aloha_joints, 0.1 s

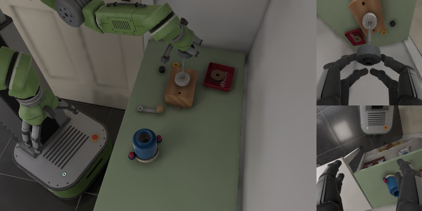R joints -17 -46 87 77 106 164 33, 374 -108 236, 0 0 -100, 0 100 0, 126, tips 18 -74 147, 18 74 147, -18 74 147, -18 -74 147. L joints 1 -2 68 45 94 130 117, 551 356 262, 4 61 -79, -100 7 0, 49, tips 19 31 147, 18 -34 147, -18 -10 141, -18 9 141. Torso joints 758. Base. Camera 824 -256 918, -29 45 -84, 85 53 0
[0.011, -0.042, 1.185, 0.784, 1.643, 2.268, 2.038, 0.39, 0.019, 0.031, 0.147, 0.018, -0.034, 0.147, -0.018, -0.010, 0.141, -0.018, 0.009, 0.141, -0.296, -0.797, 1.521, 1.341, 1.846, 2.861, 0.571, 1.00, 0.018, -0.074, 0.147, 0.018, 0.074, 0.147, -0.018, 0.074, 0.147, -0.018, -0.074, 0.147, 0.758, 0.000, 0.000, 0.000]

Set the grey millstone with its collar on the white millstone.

[0.012, -0.044, 1.175, 0.790, 1.650, 2.258, 2.047, 0.27, 0.019, 0.013, 0.142, 0.018, -0.008, 0.140, -0.018, -0.009, 0.141, -0.018, 0.010, 0.141, -0.296, -0.797, 1.522, 1.341, 1.846, 2.861, 0.571, 1.00, 0.018, -0.074, 0.147, 0.018, 0.074, 0.147, -0.018, 0.074, 0.147, -0.018, -0.074, 0.147, 0.758, 0.000, 0.000, 0.000]
